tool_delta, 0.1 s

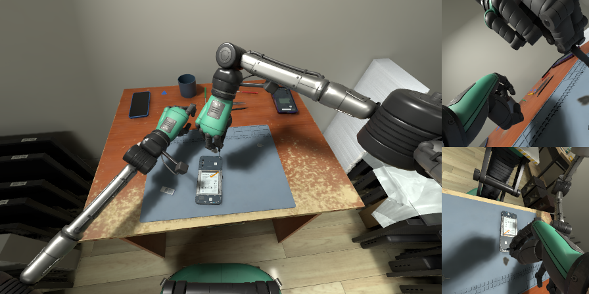R -2 410 324, 4 99 12, -47 12 -87, 0, tips 13 38 124, 21 50 124, 5 52 121, -9 33 67, -19 34 62. L -97 434 442, 26 63 73, -38 76 -52, 10, tips 17 -29 107, 18 -65 108, 6 -43 74, -10 -40 66, -21 -40 60. Base. Head 0 44. Camera 1257, 0 80 60, 100 0 0

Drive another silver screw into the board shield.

R499500501500502515501t501509497i500496499m500496498r500500499l501500500 L500500500500500500499t500500500i500501500m500500500r500500499l500500500 B500500500 E500500
